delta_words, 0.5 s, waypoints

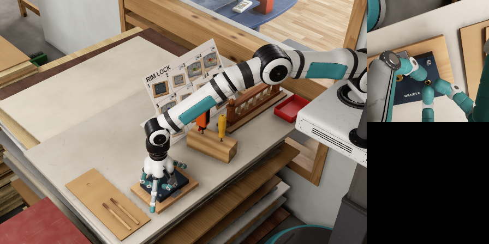R -84 1216 1105, 0 100 0, -89 0 46, 17, tips 0 -16 133, 112 -37 130, 10 13 133, -10 13 133, -113 -37 129. Base. Camera 1303, 0 64 77, 100 0 0

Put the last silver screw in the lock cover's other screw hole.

R right 1 near 1 ccw 41 close 1t500500501i500500500m500500500r500500500l500500500 B500500500
